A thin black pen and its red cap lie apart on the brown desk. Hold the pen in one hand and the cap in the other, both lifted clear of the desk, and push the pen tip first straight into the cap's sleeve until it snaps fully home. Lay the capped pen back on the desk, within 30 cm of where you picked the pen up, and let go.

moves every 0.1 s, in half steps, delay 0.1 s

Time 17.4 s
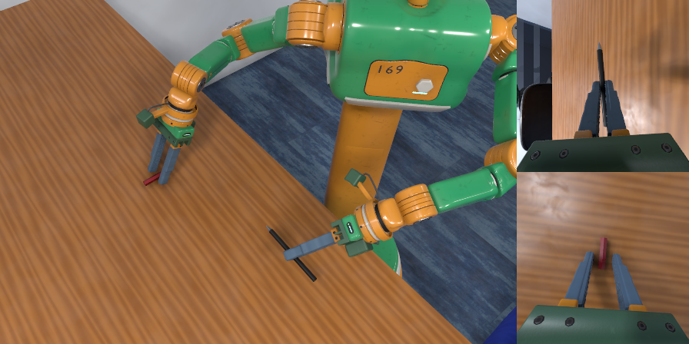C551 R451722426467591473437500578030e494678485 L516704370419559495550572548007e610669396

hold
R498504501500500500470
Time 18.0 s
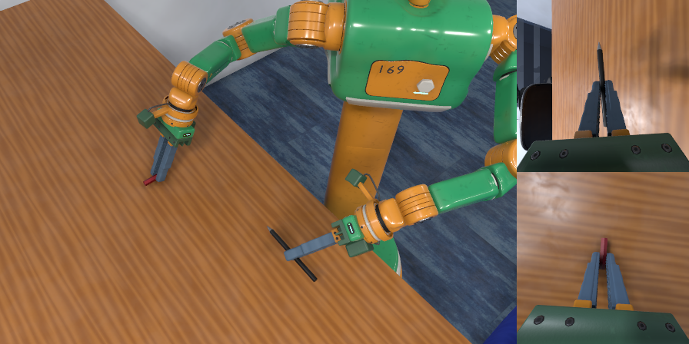C551 R451722425467591473437500577010e494678485 L517704370419559495550572548007e610669396

R500498500
R502490499502498499500
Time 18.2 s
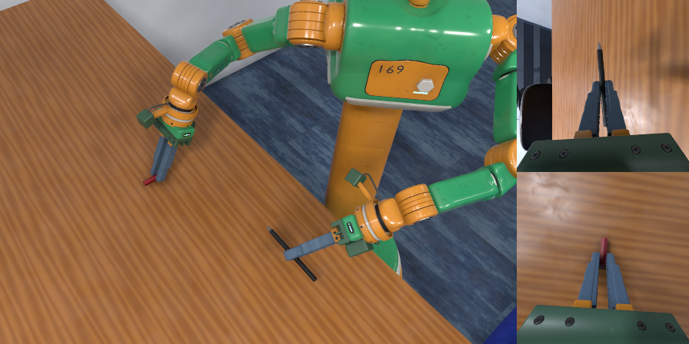C551 R451722425467591473437500578010e494678485 L516704370419559495550572548007e610669396

R511474495504492498500
R523462489505484496500
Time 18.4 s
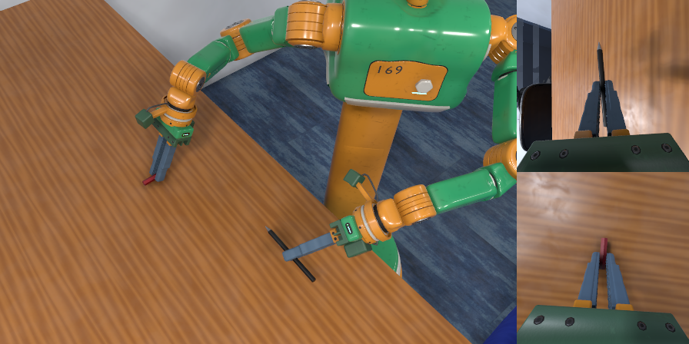C551 R451722425468591474436500577010e494677485 L516705370420559495550572548007e610669396

R534462483508476494500
R539466479512468492500
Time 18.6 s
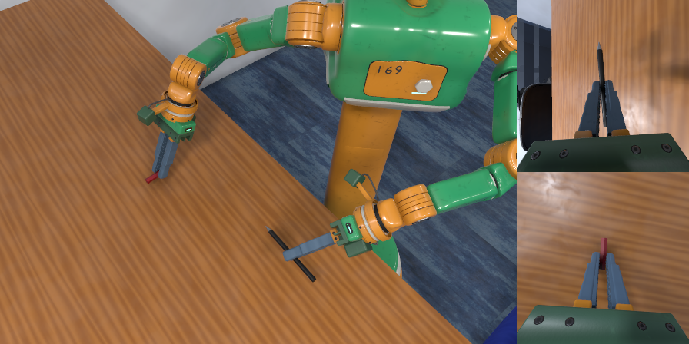C551 R454717423471592474431499572010e492676484 L516704370419559495550572548007e610669396

R541472474511464490500
R542478473510464488500
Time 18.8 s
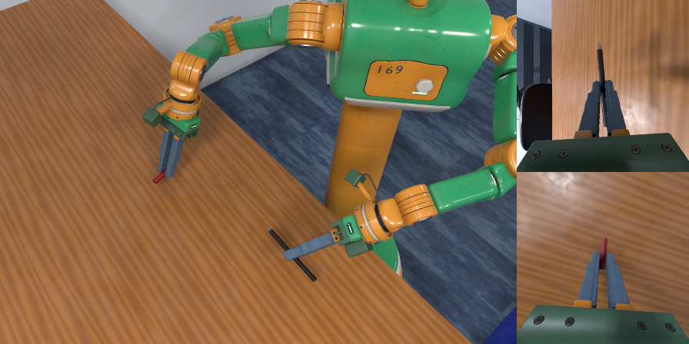C551 R458713421477594475422498563010e488673482 L516704370419559495550572548007e610669396

R543480475508464489500
R545480474506462490500
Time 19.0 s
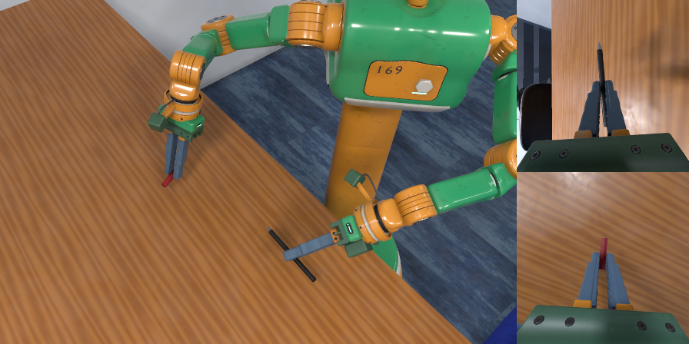C551 R462711418484596476414499552010e484671479 L516705370420559495550572548007e610669396

R545482474505462488500
R545484474505462488500
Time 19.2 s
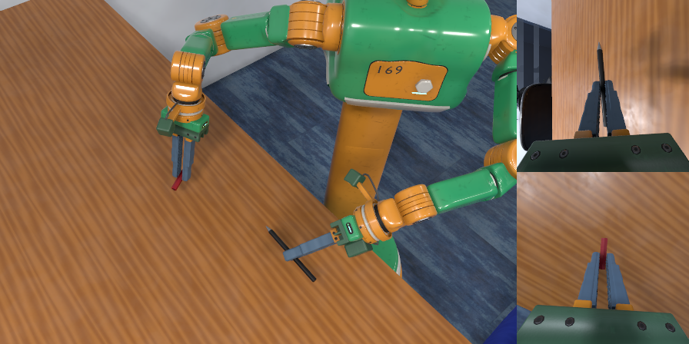C551 R466709416489597477409500542010e481669477 L516704370420559495550572548007e610669396

R544486472504464489500
R544486472501464488500
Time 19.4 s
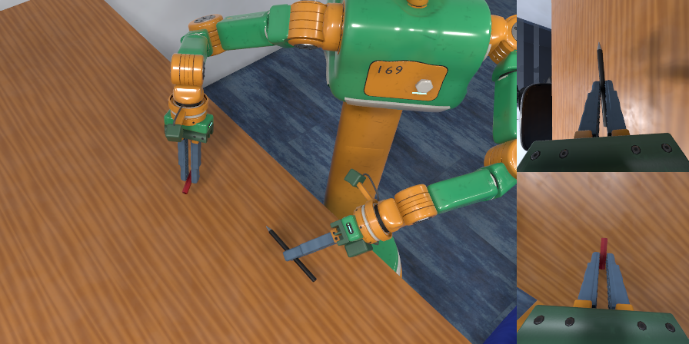C551 R470708413496598478404503529010e478666473 L516704370420559495550572548007e610669396

R544486472501462488500
R545488474499462489500
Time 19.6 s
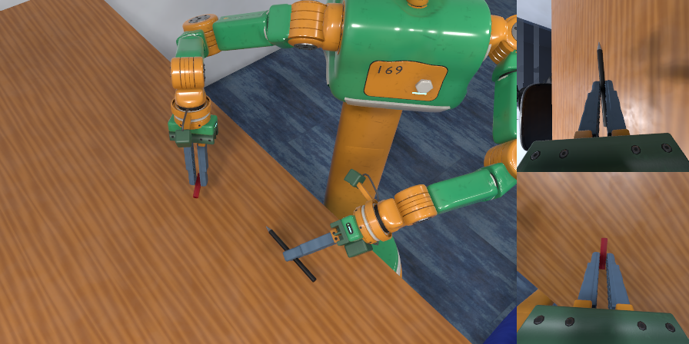C551 R475706410503598480401506516010e476664470 L516705370420559495550572548007e610669396

R544488472498464487500
R544488472496464487500
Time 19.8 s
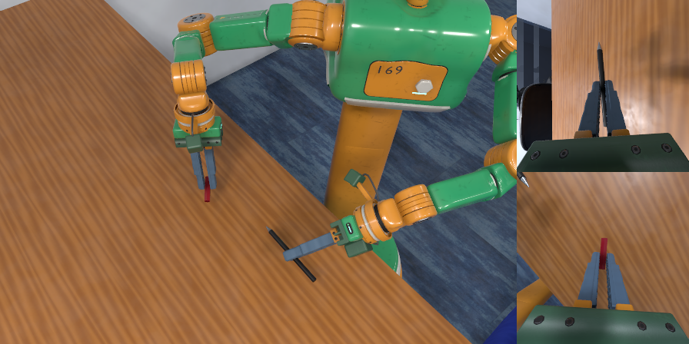C551 R481705406511598481401511498010e474661467 L516704370420559495550572548007e610669396

R544490472496464487500
R544490472494464487500
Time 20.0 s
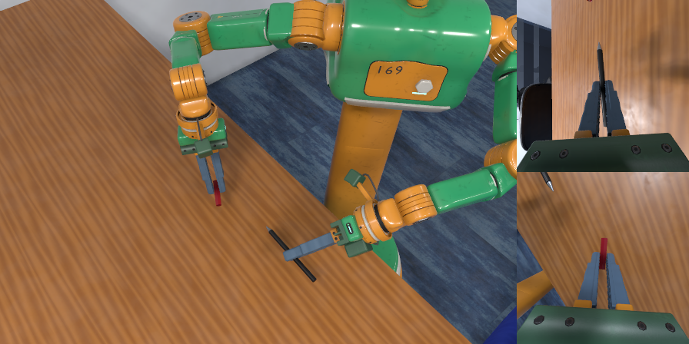C551 R485703403518597483402516484010e472658463 L516705370420559495550572548007e610669396

R542492473494464487500
R542492473491464486500
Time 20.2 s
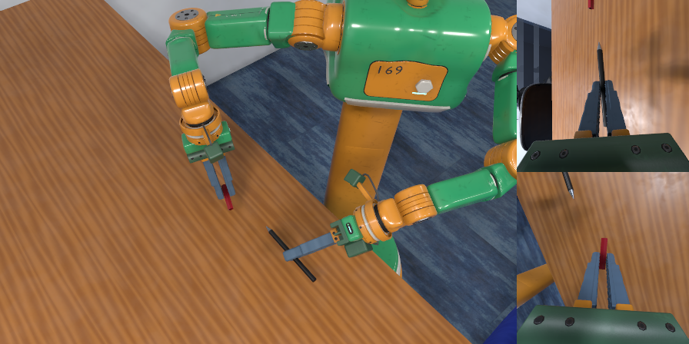C551 R490703400525596485406520471010e471654460 L516705370420559495550572548007e610669396

R540492472491464486500
R536492474491466486500
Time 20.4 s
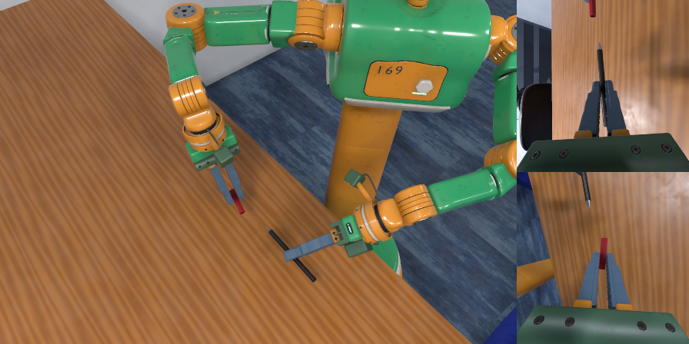C551 R493702398530594486411522461010e470650457 L516705370420559495550572548007e610669396

R530496479490474489500
R523498482491480491500
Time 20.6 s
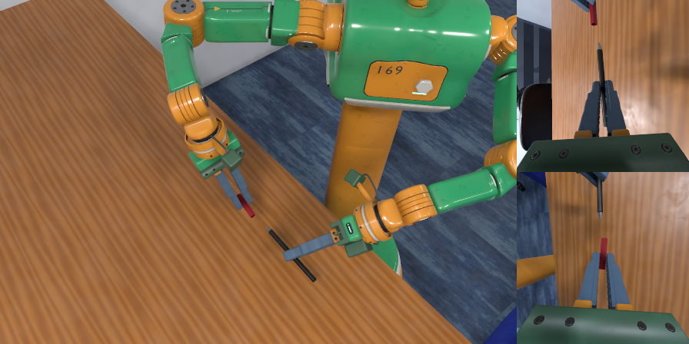C551 R497701395536593488418526449010e470644453 L516705370420559495550572548007e610669396

hold
R504498498497496499500
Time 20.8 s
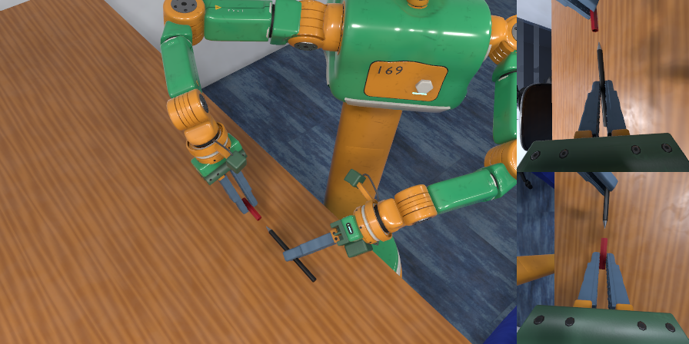C551 R500701392541591489423527442010e470641450 L516704370420559495550572548007e610669396

hold
hold
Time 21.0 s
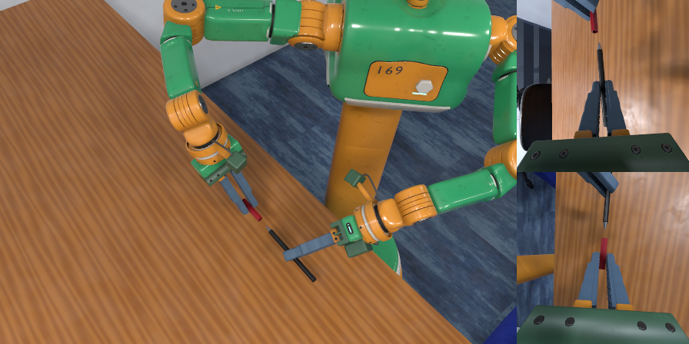C551 R500701392541590488424527441010e470640450 L516704370419559495550572548007e610669396

R504500503
hold
L501496502
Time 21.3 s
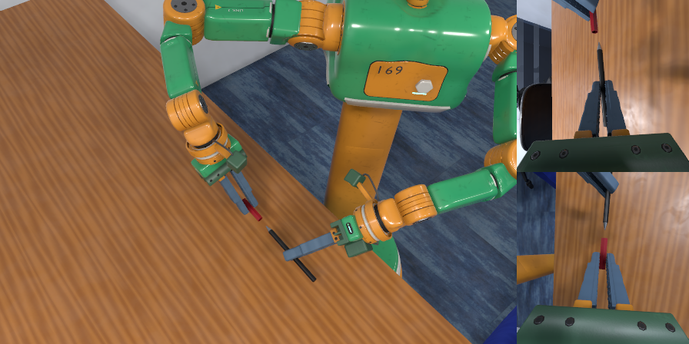C551 R500701392541591488424526441010e470640450 L516704370419559495550572548007e610669396

L497492504
L495492507
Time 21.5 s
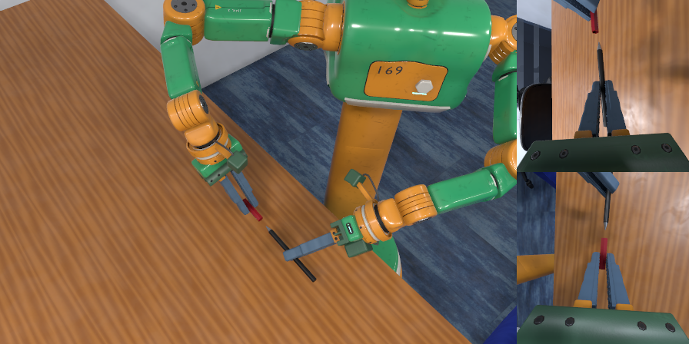C551 R500701392541591488424526441010e470640450 L516704370419559495550572548007e610669396

L491492513
L489494519
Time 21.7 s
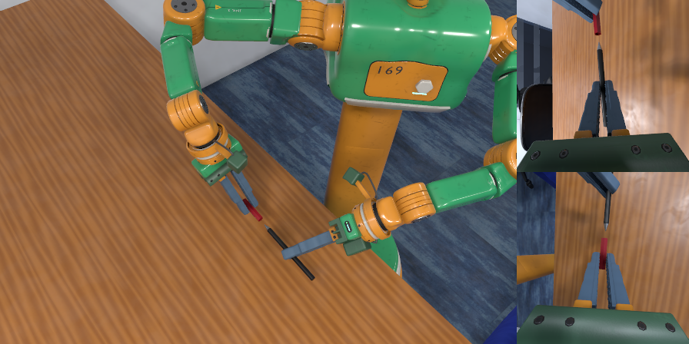C551 R500701392541591488424526441010e470640450 L515704370420559495550572548007e610669396

L489496519
L490496516501500502500
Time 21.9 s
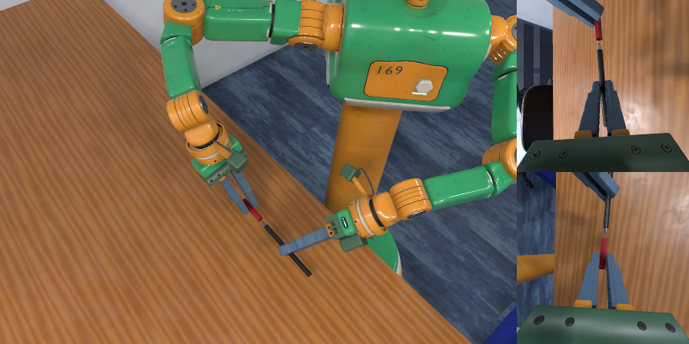C551 R500701392541591488424526441010e470640450 L514703372420559495550572548007e609669396

L492496515
L495498512
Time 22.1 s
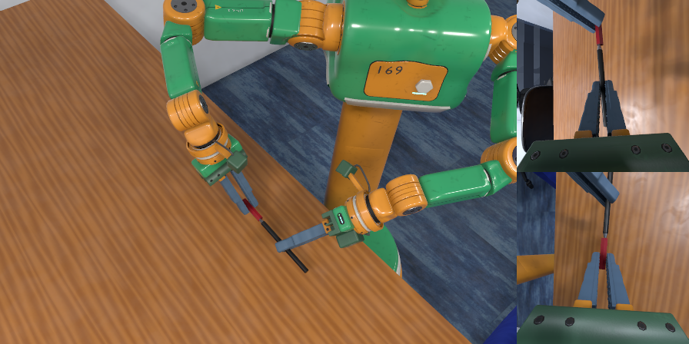C551 R500701392541591488424526441010e470640450 L512703374419559495550572549007e608669396

L499498507
L500498504
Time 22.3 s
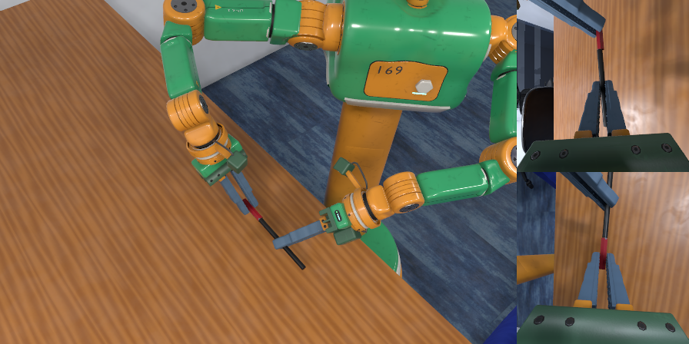C551 R500701392541591488424526441010e470640450 L512703375419559495549572549007e608669396

hold
hold
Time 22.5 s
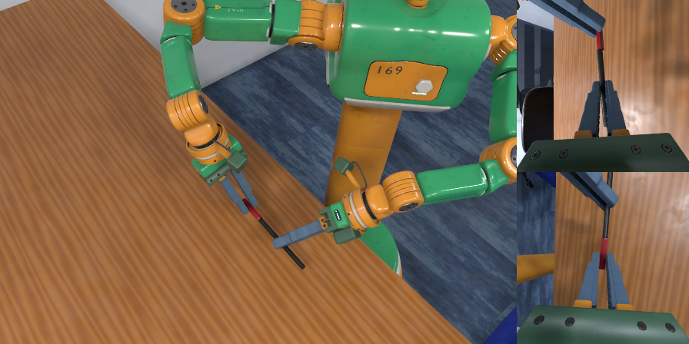C551 R500701392541591488424526441010e470640450 L512702375419559495550572549007e608669396

L503504507507494505500
L506508508514488511500
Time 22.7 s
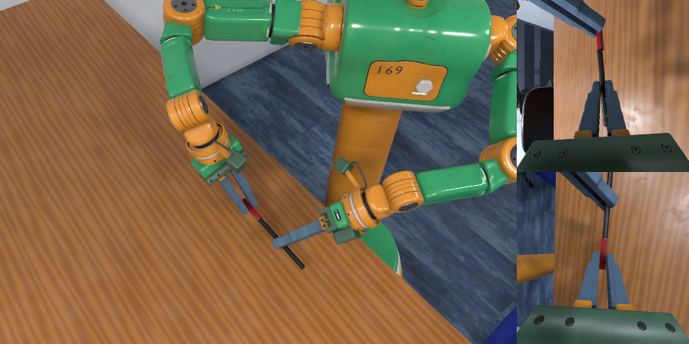C551 R500701392541591488424526441010e470640450 L511702375419559495550572549007e608669396

L508508507511490508500
L505504506
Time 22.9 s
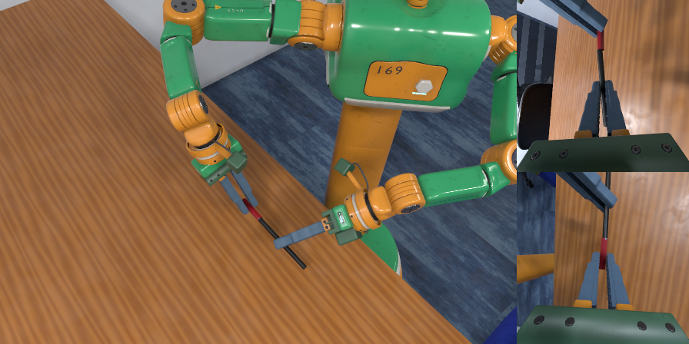C551 R500701392541591488424527441010e470640450 L512703376417555494543571556007e610671397

L504504505
L503502505
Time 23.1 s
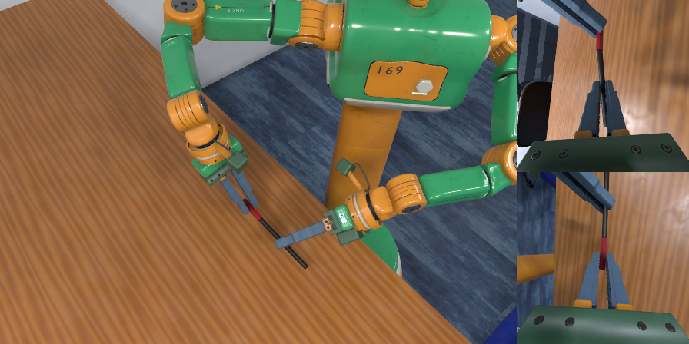C551 R500701392541591488424526441010e470640450 L512704376417555494542571557007e610672397

L502500504496504495500
L499496503492508493500
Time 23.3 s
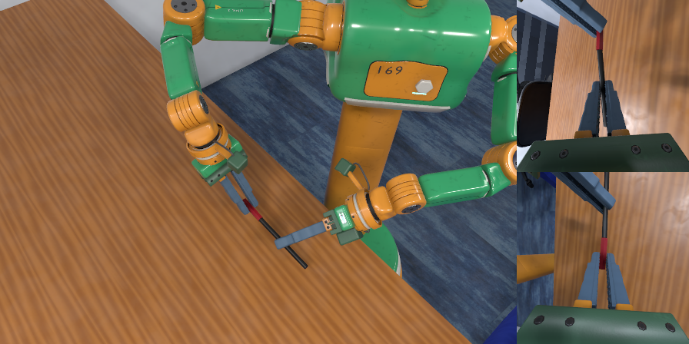C551 R500701392541591489424527441010e470640450 L512704376417555494542571556007e611672397

L496494502490510494500
L496492502491508495500
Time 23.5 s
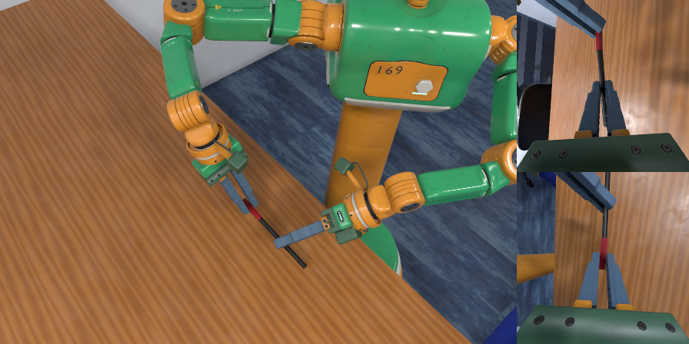C551 R500701392541591489424527441010e470640450 L512704376418557494545571554007e610671397

L497494504
L498496505497502499500
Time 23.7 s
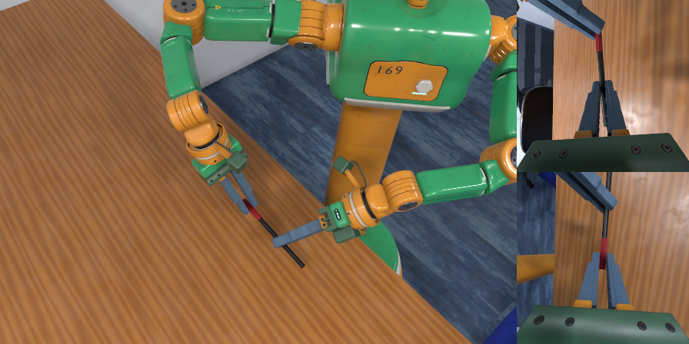C551 R500701392541591488424526441010e470640450 L511703376419558495549572549007e608669396

hold
hold
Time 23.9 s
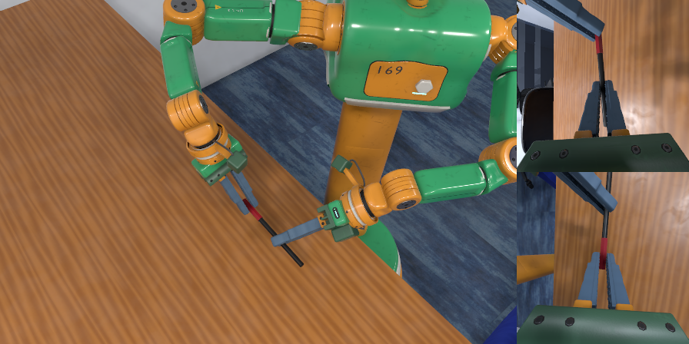C551 R500701392541591488424526441010e470640450 L511703376419559495549572549007e608669396

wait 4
L504498503
hold
hold
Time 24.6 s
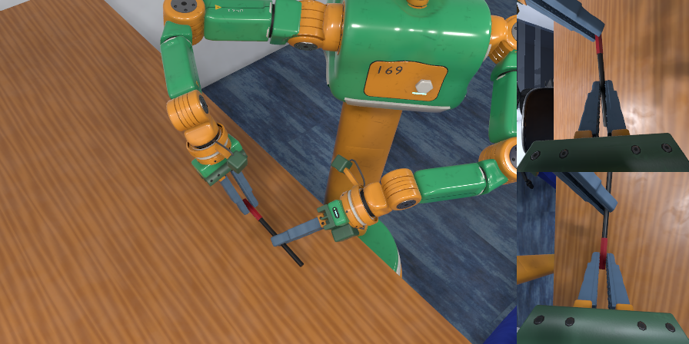C551 R500701392541590488424527441010e470640450 L511703376419559495549572549007e608669396

L499498507
L493496512
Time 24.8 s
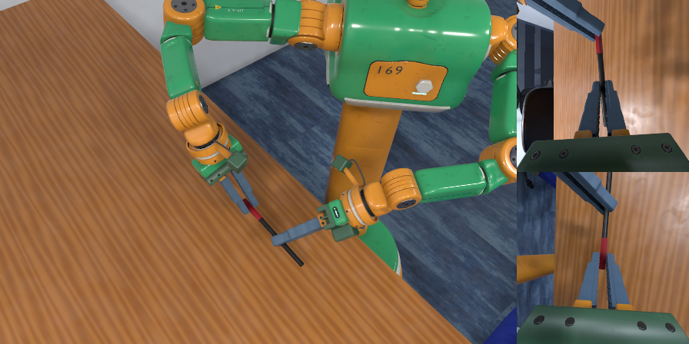C551 R500701392541590488424527441010e470640450 L511703376419559495549572549007e608669396

L489496519
L488496521
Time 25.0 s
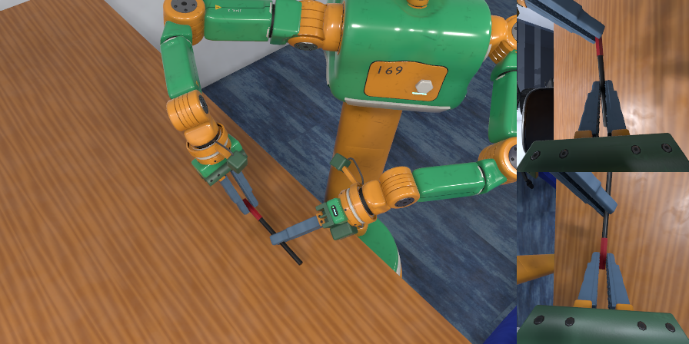C551 R500701392541591488424527441010e470640450 L510702377419559495549572549007e607669396

L486496522
L486496522
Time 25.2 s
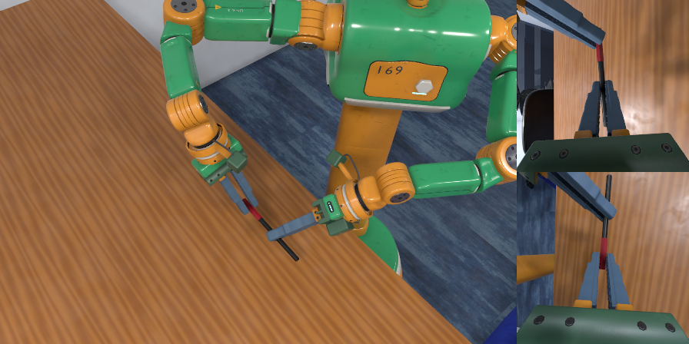C551 R500701392541590488424527441010e470640450 L509702379419559495549572549007e606669396

L487496520
L487494520
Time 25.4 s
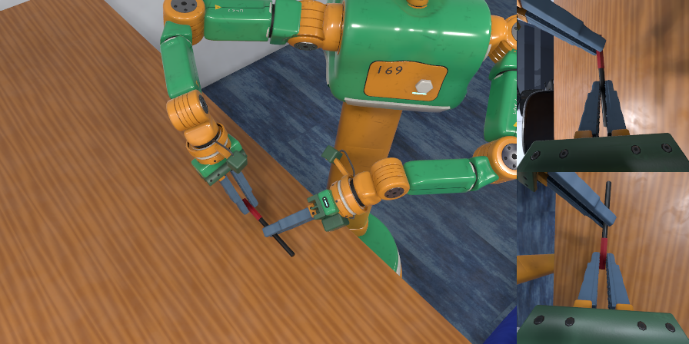C551 R500701392541591488424526441010e470640450 L507702381419559495549572549007e605669397

L488494521
L487496520
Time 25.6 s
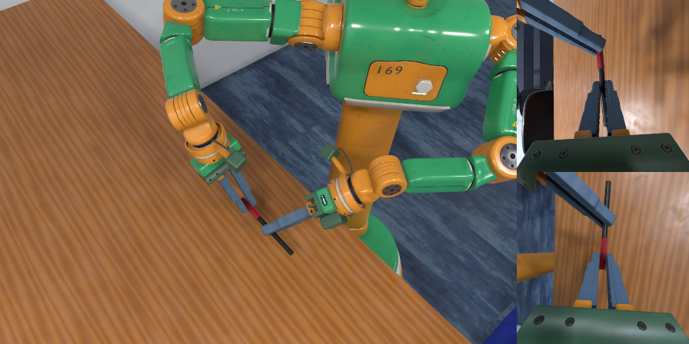C551 R499701393540591489424526441010e470640450 L506702382420559494550572549007e605669397

R508500494496502497500 L489496519
R503498501500500500500 L503498501500500500500
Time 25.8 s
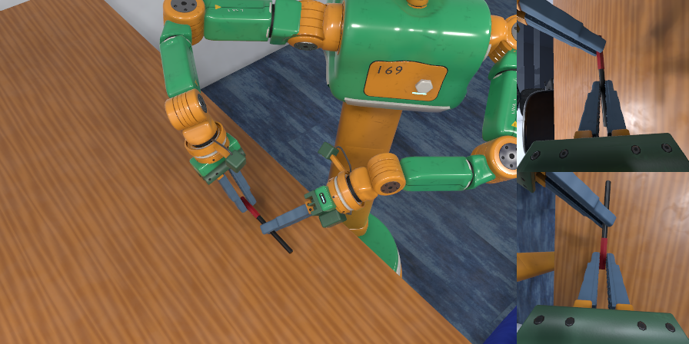C551 R499701393540591490424527441010e470640450 L506702382420559493549572549007e604669397

hold
hold
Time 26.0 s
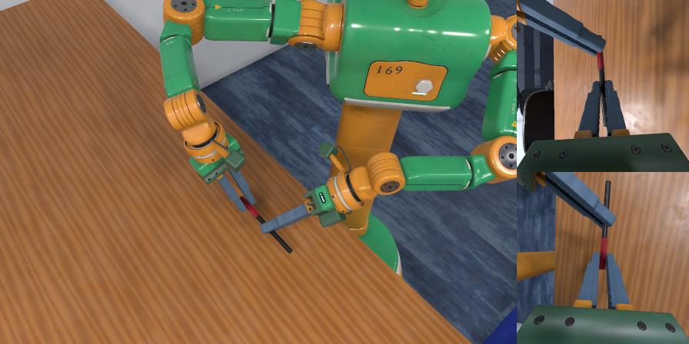C551 R499701393540591490424527440010e470640450 L506702382420559493549572549007e604669397

L504500503
R502500504
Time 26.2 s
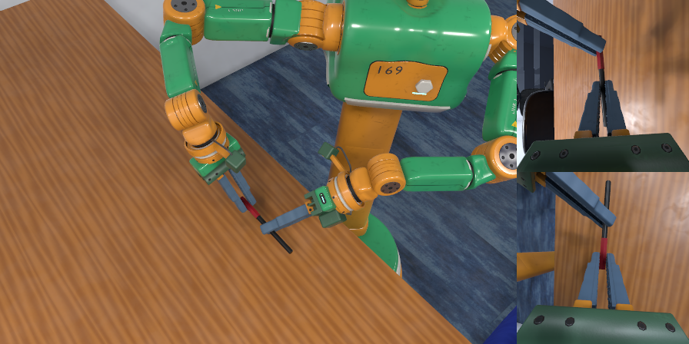C551 R499701393540591490424527440010e470640450 L506702382420559494549572549007e604669397

hold
L503500501
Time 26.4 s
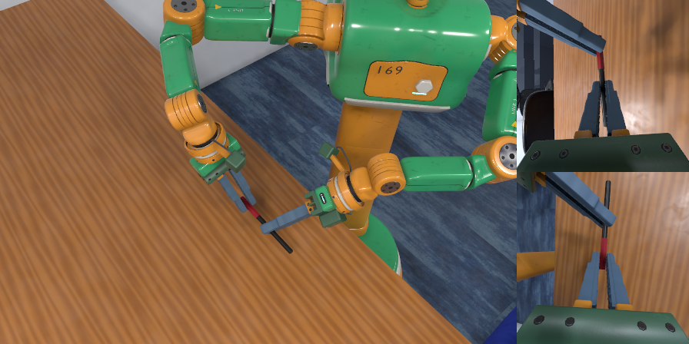C551 R499701393540591490424527440010e470640450 L506702382420559494549572549007e604669397

L504500500
hold
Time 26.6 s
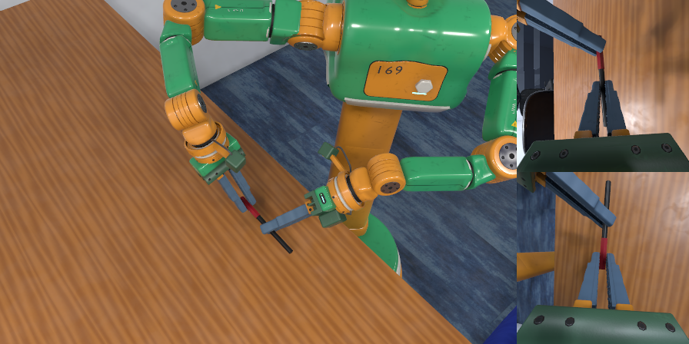C551 R499701393540591490424527440010e470640450 L506702382420559494549572549007e604669397

hold
L504500500500500500523
hold
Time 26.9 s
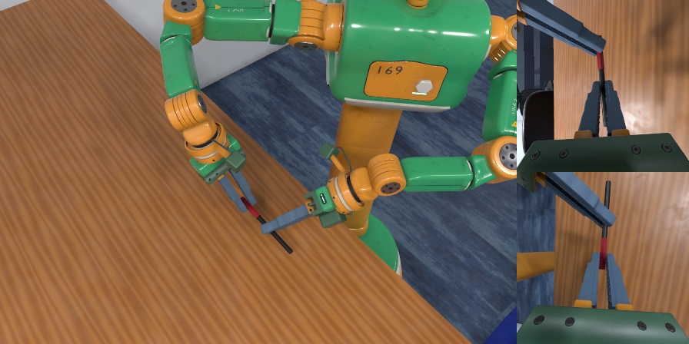C551 R499701393540591490424527440010e470640450 L506702382420559494549572549007e604669397

L503498501
hold
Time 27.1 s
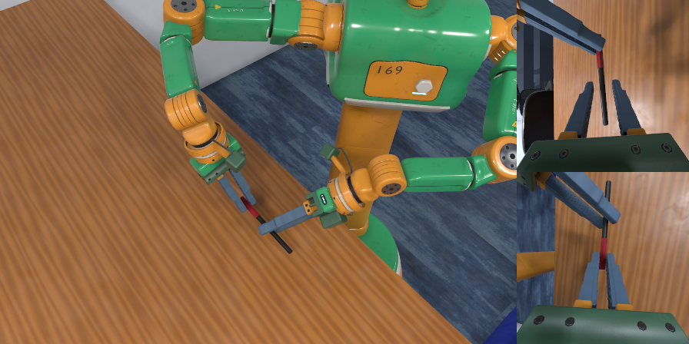C551 R499701393540591490424527441010e470640450 L507702382420559494549572549030e605669397

L505496502
L519486502
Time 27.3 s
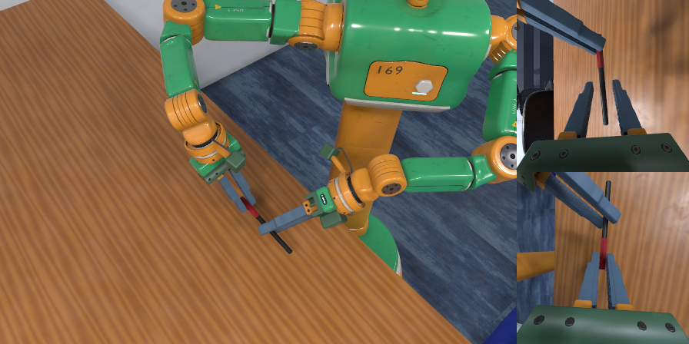C551 R499701393540591490424527441010e470640450 L507702382420559494550572549030e605669397

R504500503498500501500 L535474503
R512510505494504505500 L553464503
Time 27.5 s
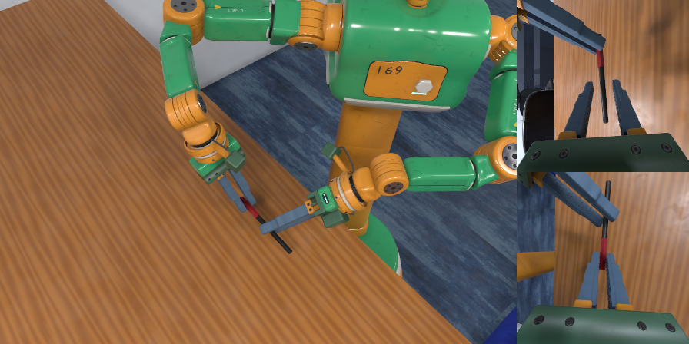C551 R499701393540591490424527441010e470640450 L508701382420560494550572549030e606669396

R520522508489508510500 L563458503
R524532508484510512500 L567456501
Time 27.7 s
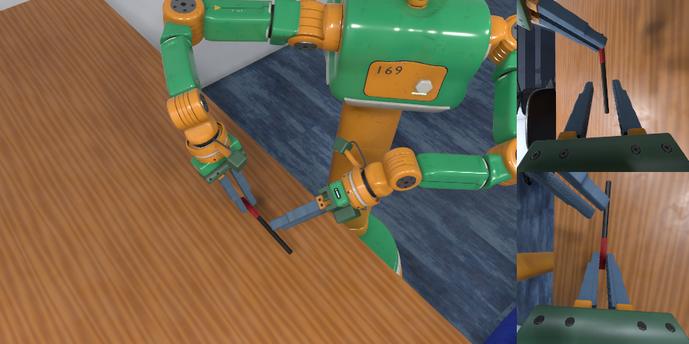C551 R499702393539591489424526440010e470642451 L512698382420559494549572549030e612668395

R526540507480512514500 L564458500
R525548506478512515500 L555464500500500500500
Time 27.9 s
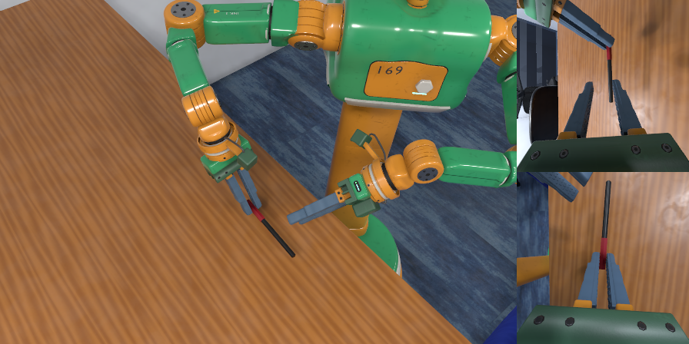C551 R502706394534592481420517442010e470648455 L521692382420559493549572549030e618666394

R521554506480512514500 L544472499
R512550503485508510500 L526484499
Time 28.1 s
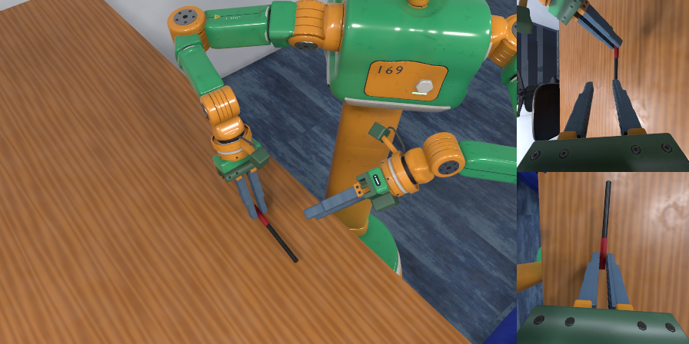C551 R504710395529592474417510445010e471654459 L526689382420559493549572549030e624664394

R508542503490504507500
R504530503
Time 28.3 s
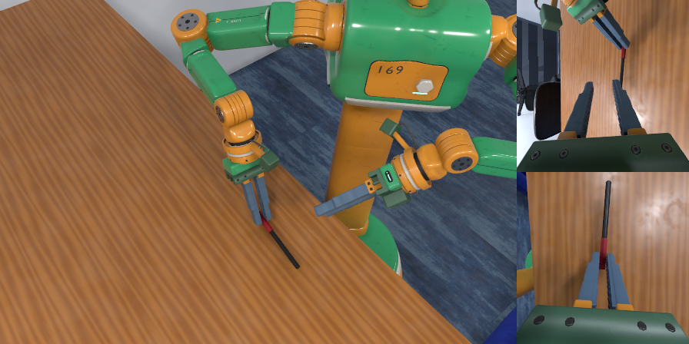C551 R506716395524591466415503448010e472658462 L530687382420559493549572549030e627663394

R503518501
R501512502500500500500
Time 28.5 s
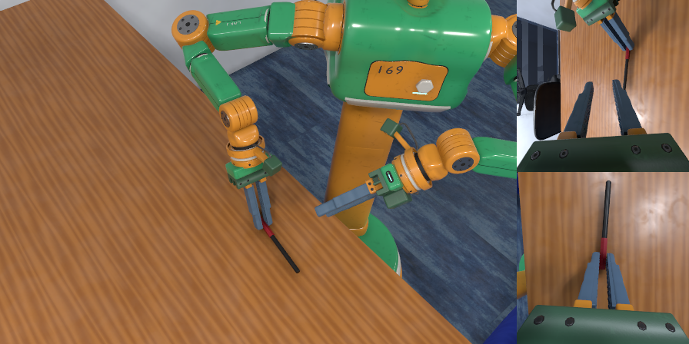C551 R507721395521591463414499449010e472658462 L530686381420560493550572549030e627663394

R502508504
R502504504
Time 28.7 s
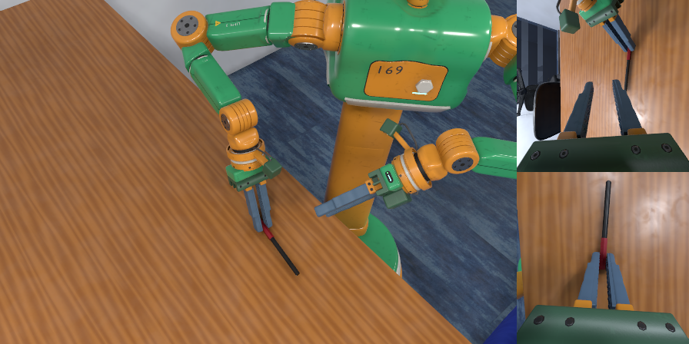C551 R507722395521591464414499448010e472658462 L530686381420560494550572549030e627663394

hold
R501504502
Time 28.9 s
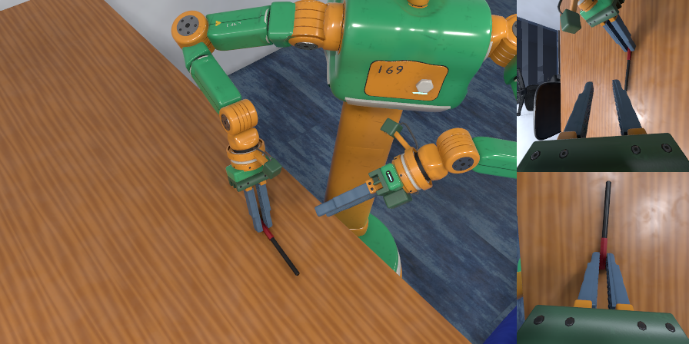C551 R507722395521591463414499448010e472658462 L530686382420560493550572549030e627663394

hold
hold
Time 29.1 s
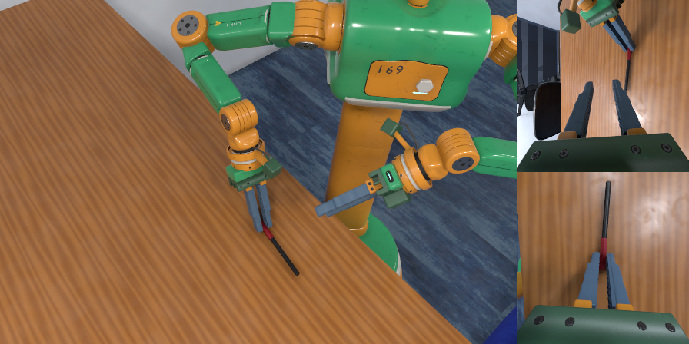C551 R507722395521591463414499448010e472658462 L530686382420560493550572549030e627663394

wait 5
R501504502500500500520
hold
